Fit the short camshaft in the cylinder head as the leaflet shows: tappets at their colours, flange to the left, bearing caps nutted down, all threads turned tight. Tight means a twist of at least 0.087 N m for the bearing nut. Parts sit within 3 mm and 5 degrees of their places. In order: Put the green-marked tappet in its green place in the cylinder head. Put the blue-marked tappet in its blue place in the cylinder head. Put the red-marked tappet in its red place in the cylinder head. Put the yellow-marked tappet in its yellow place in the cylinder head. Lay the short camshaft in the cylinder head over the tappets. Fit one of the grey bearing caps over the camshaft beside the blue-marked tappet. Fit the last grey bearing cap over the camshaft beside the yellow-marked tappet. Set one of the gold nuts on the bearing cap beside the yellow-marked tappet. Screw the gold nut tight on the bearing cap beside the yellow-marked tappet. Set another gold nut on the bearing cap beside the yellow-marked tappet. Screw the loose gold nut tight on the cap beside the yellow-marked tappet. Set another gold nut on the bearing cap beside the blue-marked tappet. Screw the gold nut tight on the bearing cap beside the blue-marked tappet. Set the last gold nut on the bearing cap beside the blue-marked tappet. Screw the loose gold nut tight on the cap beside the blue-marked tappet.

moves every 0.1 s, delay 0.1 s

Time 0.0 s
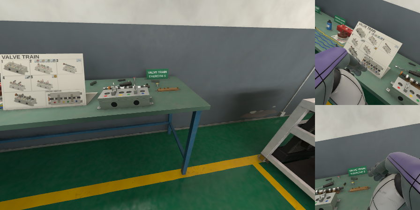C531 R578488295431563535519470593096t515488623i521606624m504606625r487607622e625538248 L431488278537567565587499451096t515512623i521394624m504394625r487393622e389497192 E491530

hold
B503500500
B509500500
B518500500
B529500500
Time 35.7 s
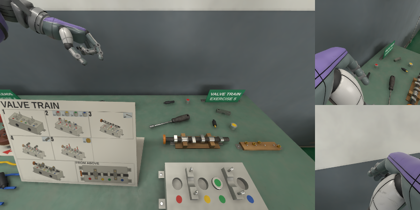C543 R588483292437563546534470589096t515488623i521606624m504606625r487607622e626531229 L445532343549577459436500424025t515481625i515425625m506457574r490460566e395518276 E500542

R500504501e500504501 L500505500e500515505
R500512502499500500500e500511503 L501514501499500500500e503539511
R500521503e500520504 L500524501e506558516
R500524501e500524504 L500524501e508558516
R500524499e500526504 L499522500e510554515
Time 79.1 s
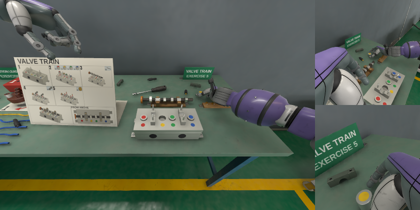C543 R570599386456564563582501557034t515513624i515581626m507543574r490540566e602551276 L445520319548577459436500423025t515481625i515425625m506457574r490460566e393538274 E500542

hold
Rt500505500i500495500
hold
Rt500505500i500495500
Rt500504500i500493500
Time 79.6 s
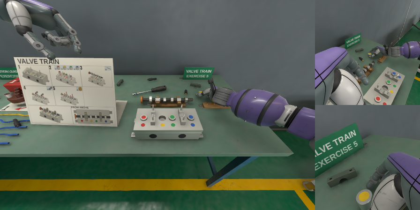C543 R570599386456564563582500557028t515517624i515577626m507543574r490540566e602551276 L445519319549577459436500423025t515481625i515425625m506457574r490460566e393538274 E500542

Rt500504500
Rt500504500i500493500
Rt500504500i500493500
Rt500504500i500493500
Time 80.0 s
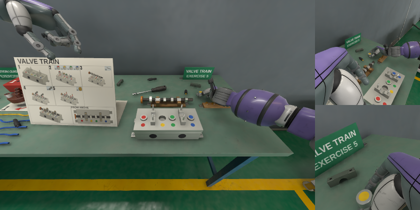C543 R570599386456564563582500557019t515522624i515569626m507543574r490540566e602551276 L445520319549577459436500423025t515481625i515425625m506457574r490460566e393538274 E500542

Rt500504500i501493499
Rt500501500i500497499
Rt500506499i501492498r500500499
Rt501513497i502486496m500500497r500500497
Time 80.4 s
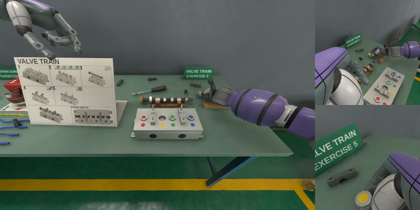C543 R570599386456564563582500557016t515523625i515565626m507543574r490540566e602551276 L445520319549577459436500423025t515481625i515425625m506457574r490460566e393538274 E500542

Rt502518495i503482494
Rm500500497r500500497
Rt502518495i503482494m500500497r500500497
Rm500500497
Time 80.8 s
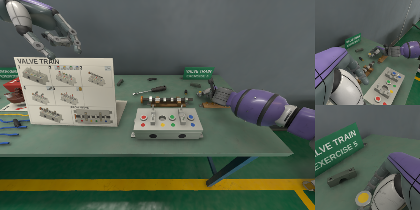C543 R570599386456564563582500557014t515525624i515563625m507543571r490541563e602551276 L445520319549577459436500423025t515481625i515425625m506457574r490460566e393538274 E500542

Rm500500497r500500497
hold
Rm500500497r500501497
R500495500
R500488500m500500497r500501498
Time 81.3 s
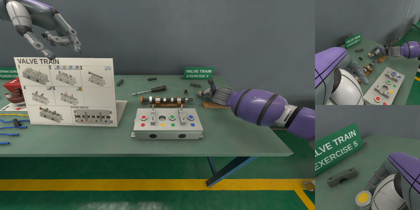C543 R570599386456564563582500557014t515525624i516563625m507543567r490541559e602551276 L445519319549577459436500423025t515481625i515425625m506457574r490460566e393538274 E500542

R497480497500499500500
R490476490500496500500m500501498r500501499e509486495
R480475480499490500500e514483490
R468476469498481500500e519482483
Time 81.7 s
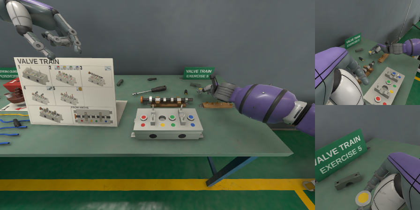C543 R567591384454564561580500560014t515525624i516563625m507544563r490542557e604548275 L445520319549577459436500423025t515481625i515425625m506457574r490460566e393539274 E500542

R462478462497474500500e520482480
R461479461497470500500e516479484
R461480463497467500500e512475488
R462481466497466500500e507475493
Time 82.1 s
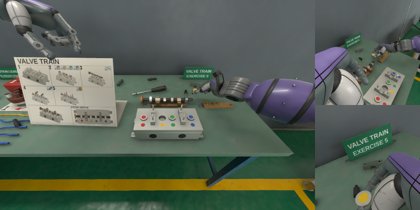C543 R554583370438566543559502581014t515525624i516563625m507544563r490543556e611540269 L445519319549577459436500423025t515481625i515425625m506457574r490460566e393538274 E500542

R464481468497467500500
R465481469497467499500
R466482470497467499500
R464481470498467499500
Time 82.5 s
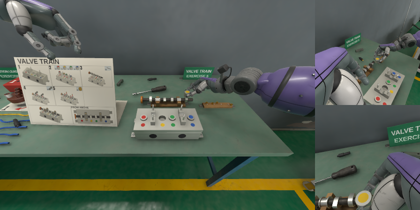C543 R537575354427568504511506599014t515525624i516563625m507544563r490543556e613531267 L445519319549577459436500423025t515481625i515425625m506457574r490460566e393538274 E500542

R462481468498467499500
R459482466498466498500
R455486462498467498500
R452492459498468498500e480500522
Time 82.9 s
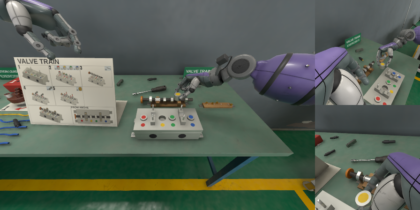C543 R521568339436570469466510593014t515525624i516563625m507544563r490543556e609532272 L445519319548577459436500423025t515481625i515425625m506457574r490460566e393538274 E500542

R459507464499474498500
R471526475499481498500
R486535488499491499500
R494529495
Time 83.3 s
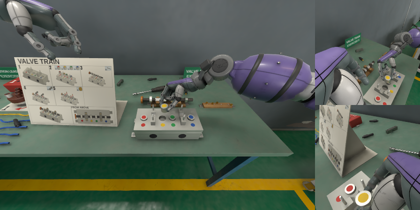C543 R507573326451571450438513578014t515525624i516563625m507544563r490543556e602534280 L445520319548577459436500423025t515481625i515425625m506457574r490460566e393539274 E500542

R498517498
R500508499500500500500
hold
hold
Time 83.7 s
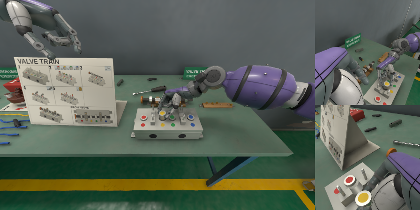C543 R506580325452571449437513577014t515525624i516563625m507544563r490543556e600539281 L445520319548577459436500423025t515481625i515425625m506457574r490460566e393539274 E500542

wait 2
R500501501500500499500
R499502501
R499503501500500498500
R499503501500500498500
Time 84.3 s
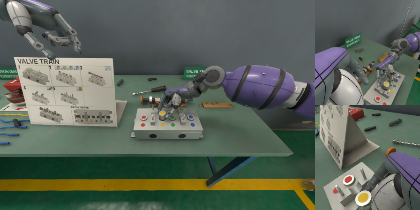C543 R506580325452571449437513577014t515525624i516563625m507544563r490543556e600539281 L445520319549577459436500423025t515481625i515425625m506457574r490460566e393538274 E500542

R499503501
R500504500
R500503500
R500502500500500501500t503518496i502483495m500501500r500501499
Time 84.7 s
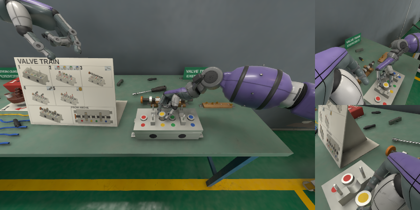C543 R506582325454572449437514577014t515525624i516563625m507544563r490543556e599539282 L445520319549577459436500423025t515481625i515425625m506457574r490460566e393539274 E500542

R499502500501500503500
R500502500501500505500
R501502500501500507500
R502503500501500508500e505509494
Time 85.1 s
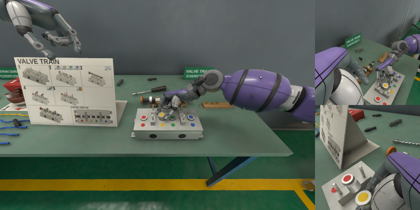C543 R506583325451571449437511577014t517525624i515564626m507545563r490544556e600541281 L445520319549577459436500423025t515481625i515425625m506457574r490460566e393539274 E500542

R502504499502500508500
R502505500502500506500
R501504500
R501503500500500501500
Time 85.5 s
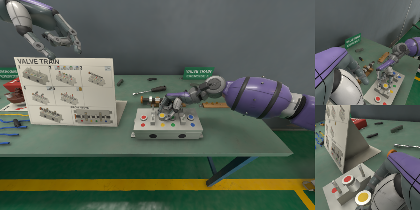C543 R506584325443566451436502577014t517525625i515564626m507545563r490544555e602545279 L445520319549577459436500423025t515481625i515425625m506457574r490460566e393539274 E500542

hold
Rt501517495i503482494
hold
hold
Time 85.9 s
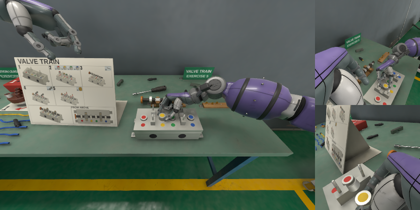C543 R506584325443566451436502577014t517525624i516564626m507545563r490544555e602545278 L445520319549577459436500423025t515481625i515425625m506457574r490460566e393539274 E500542

Rt500509498i501491497
Rt500500501i499500500
Rt500499500i499501500
Rt500499500i499502500
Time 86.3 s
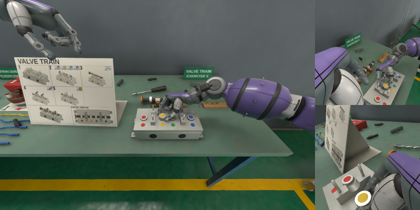C543 R506584325443566451436502577017t516523625i516564626m507545563r490544555e602546278 L445520319549577459436500423025t515481625i515425625m506457574r490460566e393539274 E500542

Rt501499499i500503500
Rt501498499i500504500
Rt500493500i500512500m500499504r500498504
Rt499495500i499513500m500499506r500497506
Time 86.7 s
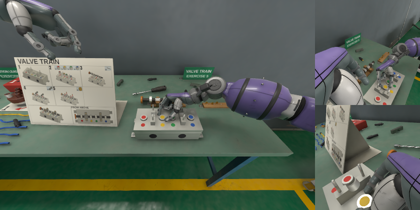C543 R506584325443566451436502577019t517521624i516565625m507545563r490544555e602545278 L445520319549577459436500423025t515481625i515425625m506457574r490460566e393539274 E500542

Rt499499500i499513500m499500506r500498507
Rt499502500m499500506r500499506
Ri498505500m500499505
Rm500499504r500500503
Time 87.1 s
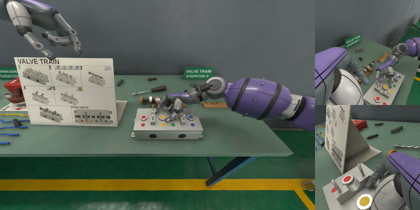C543 R506584325443566451436502577028t516518624i516578625m506544571r490541564e602546278 L445520319549577459436500423025t515481625i515425625m506457574r490460566e393539274 E500542

Ri498502500
Ri498501500r500500501
Ri498500500
R500499500t499495500i498505500
R500493500
R501487503500501499500i500505500
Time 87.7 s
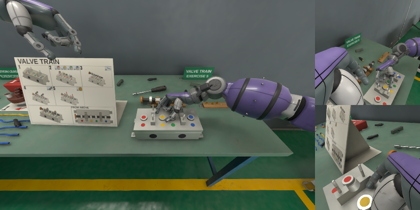C543 R506584325443566451436502577028t515518624i514578625m506543574r490541566e602545278 L445520319549577459436500423025t515481625i515425625m506457574r490460566e393539274 E500542

R501482510502503498500
R502486517505507493500i501501500
R502493523509512488500i501498500
R503500524512516484500i501497500
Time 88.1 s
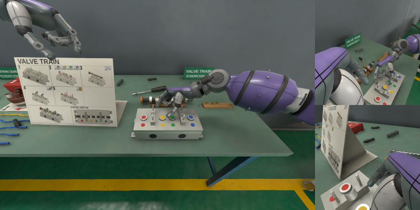C543 R507579328443568454438502579034t515514624i514583625m506543574r490541566e602541279 L445520319549577459436500423025t515481625i515425625m506457574r490460566e393539274 E500542

R503501524513518482500e493460507
R502501523512518481500i500498500
R501501522511518480500
R501503522509519479500
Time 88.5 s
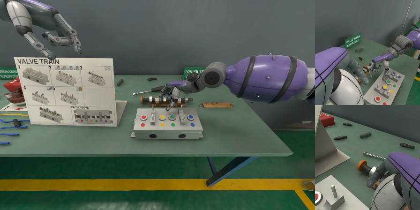C543 R508579338453585478457500590033t515514624i515580625m506543574r490541566e599527282 L445520319548577459436500423025t515481625i515425625m506457574r490460566e393538274 E500542

R501503524508519479500
R501503526507519478500
R501503528506519478500
R501503530504516481500e456489519
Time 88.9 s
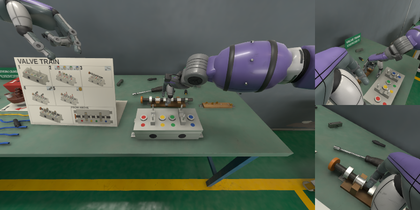C543 R510580350480598500484497599033t515514624i515580625m506543574r490541566e588518289 L445520319548577459436500423025t515481625i515425625m506457574r490460566e393538274 E500542

R503505531502511487500e466497514
R504505528501505494500e478502509
R504504522
R502503514
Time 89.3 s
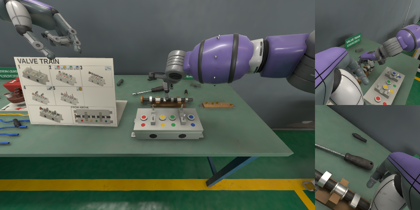C543 R512582362499600505500495600033t515514624i515580625m506543574r490541566e574516295 L445519319548577459436500423025t515481625i515425625m506457574r490460566e393538274 E500542

hold
hold
hold
hold
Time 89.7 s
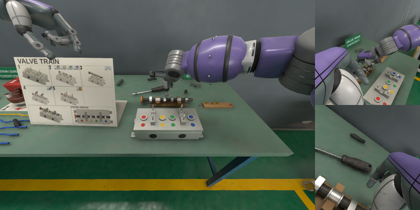C543 R512582366500600505500495600033t515514624i515580625m506543574r490541566e573517295 L445519319548577459436500423025t515481625i515425625m506457574r490460566e393538274 E500542

R500505500
R500510501
R499517501
R499521501
R500522501500501499500
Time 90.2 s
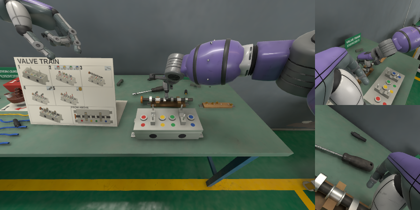C543 R512585366500600505500495600033t515514624i515580625m506543574r490541566e572519296 L445519319549577459436500423025t515481625i515425625m506457574r490460566e393538274 E500542

R500520502
R500517501
R500513500
R500507500
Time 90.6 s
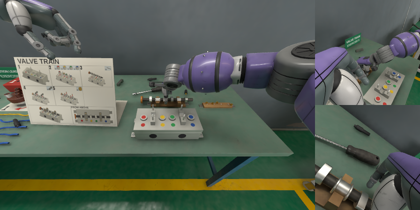C543 R512594367500600505501495600033t515514624i515580625m506543574r490541566e571524297 L445519319549577459436500423025t515481625i515425625m506457574r490460566e393538274 E500542

hold
hold
hold
Rt500505500i500495500
hold
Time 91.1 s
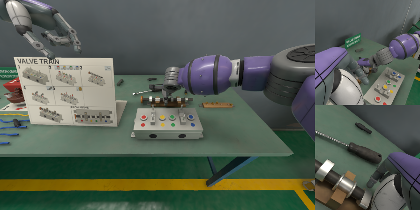C543 R512596367500600505501495600032t515514624i515579625m506543574r490541566e571526297 L445519319549577459436500423025t515481625i515425625m506457574r490460566e393538274 E500542

Ri500495500
Rt500504500i500495500
Rt500504500i500495500
Rt500504500i500495500
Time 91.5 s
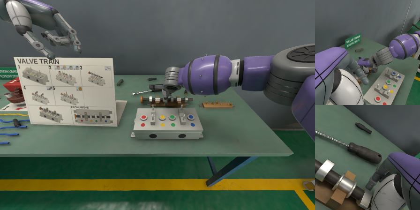C543 R512596367500600505501495600025t515519624i515574625m506543574r490541566e571526297 L445519319549577459436500423025t515481625i515425625m506457574r490460566e393538274 E500542

Rt500504500i500495500
Rt500504500i500495500
Rt500505500i500495500
Rt500499500i500495500
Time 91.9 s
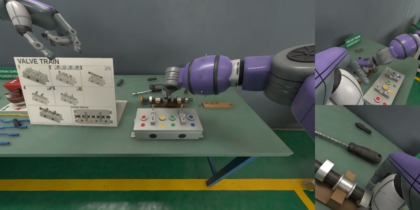C543 R512596367500600505501495600017t515523625i515567625m506543574r490541566e571526297 L445519319549577459436500423025t515481625i515425625m506457574r490460566e393538274 E500542

Rt500499500i500495500
Rt501508498i501494498
Rt501520495i502485495m500500498r500500498
R500500500t503530490i504476490m500500497r500500497
Rt503529490i505474489m500500497
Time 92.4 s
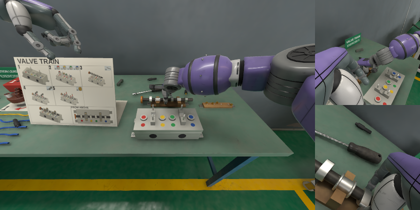C543 R512596367500600505501495600015t515524624i515564625m506543574r490541566e571526297 L445519319549577459436500423025t515481625i515425625m506457574r490460566e393538274 E500542

Rt503525491i505473489m500500497r500500497
Rm500500497r500500497
Rm500500497
Rm500500497r500500497
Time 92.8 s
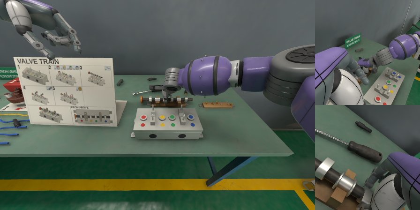C543 R512597366500600505501495600009t516529623i521563625m506544570r490541562e570526297 L445519319548577459436500423025t515481625i515425625m506457574r490460566e393538274 E500542

R501494500e499494500
R501491500t506525491i504475489m500500497r500501497
R501484500
R501477500m500500497r500501498
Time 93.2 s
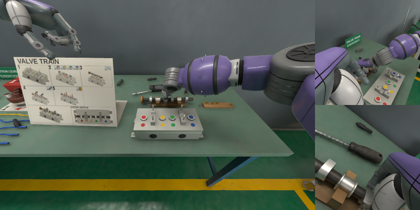C543 R512596366500600505501495600009t514529623i517562625m506544566r490541558e570525297 L445519319549577459436500423025t515481625i515425625m506457574r490460566e393538273 E500542

R499473500
R499471498
R499469496t506524491i499474488m500501499r500501499e504484496
R499468493e506481494
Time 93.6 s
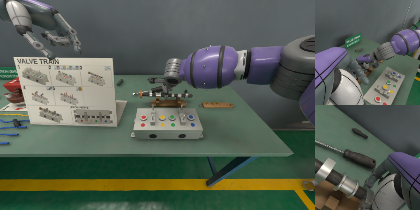C543 R512589367500600505501495600008t514530623i521562625m506544563r490542556e571521296 L445519319549577459436500423025t515481625i515425625m506457574r490460566e393538273 E500542

R499466489501500500500e506481494
R498460485502500500500t507525491e509477491
R498455480502500500500e510474489
R497456475502500500500e510474488
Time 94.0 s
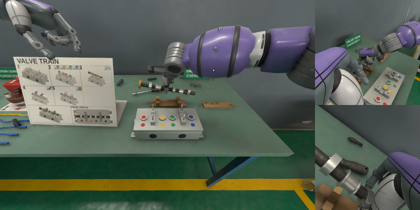C543 R512574362500600507501493600009t516529624i519562625m506545563r490543556e574513294 L445519319549577459436500423025t515481625i515425625m506457574r490460566e393538273 E500542

R497463468502500500500e510475487
R495473462502499500500e509480488
R495483456503500500500e510483488
R495494453e508489491
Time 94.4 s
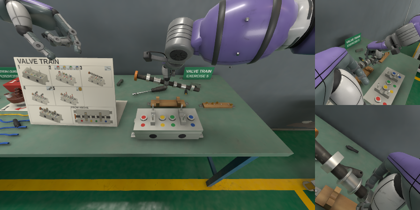C543 R511561353500600510501490600009t517529624i519562625m506545563r490543556e579504289 L445520319549577459436500423025t515481625i515425625m506457574r490460566e393539273 E500542

R495506455502500500500e505495495
R495516459e501502500
R496522466e498504503
R497522473500500500500e497505504
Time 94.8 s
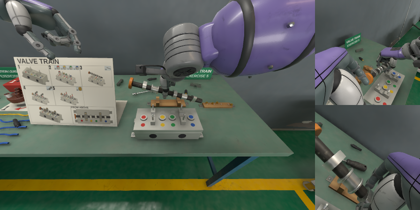C543 R508561335500599514500486599009t518529624i519562625m506545563r490543556e581501287 L445519319549577459436500423025t515481625i515425625m506457574r490460566e393538274 E500542

R498517482e495505504
R498511488e496504503
R499504494e496503502
Re499500500
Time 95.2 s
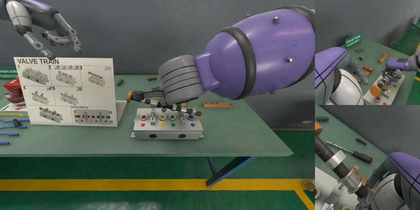C543 R507570325500599514500486599009t518529624i519562625m506545563r490543556e580504288 L445519319549577459436500423025t515481625i515425625m506457574r490460566e393538273 E500542

hold
hold
Rt505525491
hold
